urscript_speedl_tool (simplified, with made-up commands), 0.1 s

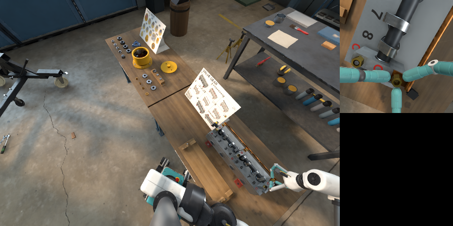R 578 843 -21, 0 100 0, 88 1 48, 20, tips 0 -16 167, 14 8 168, -14 8 167. Base. Camera 1016, -1 89 45, 100 1 0

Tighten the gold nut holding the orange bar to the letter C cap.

speedl(in_tool([0.000, 0.000, 0.000, 0.00, 0.00, 0.00]), a=5)
rq_move(226)
set_thumb([0.000, 0.000, 0.000])
set_index([0.000, 0.000, 0.000])
set_middle([0.000, 0.000, 0.000])
set_base([0.000, 0.000, 0.00])
